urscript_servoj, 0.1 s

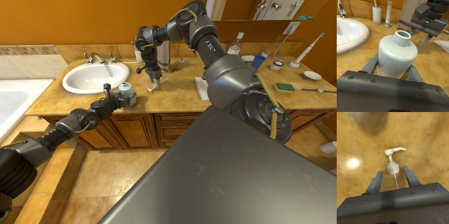R joints 107 38 -131 73 -68 17 -142, 594 -455 46, -1 -9 -100, 100 -8 0, 58. L joints 74 -6 -102 64 -3 -8 -97, 622 -265 70, 39 -85 -34, -91 -42 0, 69. Torso joints 677. Camera 102 -55 543, 42 -45 -79, -73 -68 0
servoj([1.8611, 0.6676, -2.2867, 1.2707, -1.1785, 0.3036, -2.4755]) # right
rq_move(121) # right
servoj([1.2971, -0.1111, -1.7779, 1.1191, -0.0498, -0.1466, -1.6984]) # left
rq_move(95) # left
set_torso([0.677])

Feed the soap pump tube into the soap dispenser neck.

servoj([1.8223, 0.6698, -2.2859, 1.2633, -1.1458, 0.2798, -2.4708]) # right
servoj([1.2964, -0.1122, -1.7802, 1.1185, -0.0494, -0.1473, -1.7012]) # left
rq_move(118) # left
